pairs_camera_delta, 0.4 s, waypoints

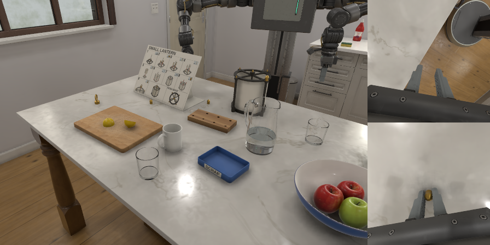R 24 -261 1728, 0 87 49, 91 20 -36, 16. L 701 -226 1318, 2 87 48, 40 -45 80, 28. Base. Camera 622, 0 -87 -48

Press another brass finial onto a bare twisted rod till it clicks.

R: position x=+20 y=-23 z=-33 rotation rx=+0.0 ry=-0.4 rz=-0.2 grip=-16 | L: position x=+0 y=+0 z=+0 | base forward=-1 left=+0 turn_left=+0.0
